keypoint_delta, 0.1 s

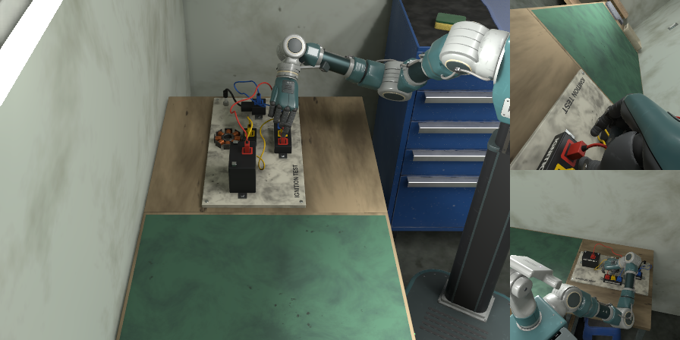R 72 1010 1376, -20 97 -14, 3 -14 -99, 17, tips 15 25 124, 16 70 125, 7 44 68, -10 41 63, -21 40 57. Base. Camera 1096, 0 65 76, 100 1 0

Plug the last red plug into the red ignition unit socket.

R505473501499503515500499485t500488500i500508500m500500506r500500502l500500502 B500500500
